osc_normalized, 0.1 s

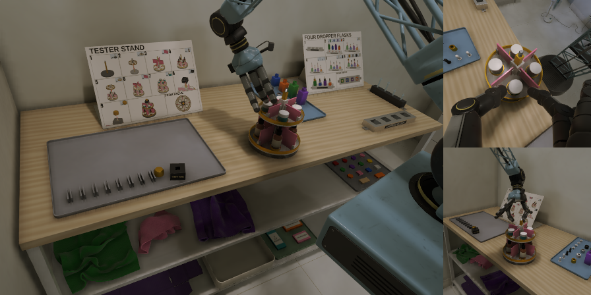R 692 -149 206, -46 -37 -81, -75 66 12, 40, tips 0 -32 176, 30 124 157, 0 31 178, -30 122 160. Camera 40 601 684, 60 -53 -60, -60 -79 10

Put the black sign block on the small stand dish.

[-0.003, 0.032, 0.005, 0.000, 0.000, 0.000, 0.42, 0.000, -0.021, 0.000, 0.000, 0.000, 0.000, 0.000, 0.016, -0.001, 0.000, 0.000, 0.000]
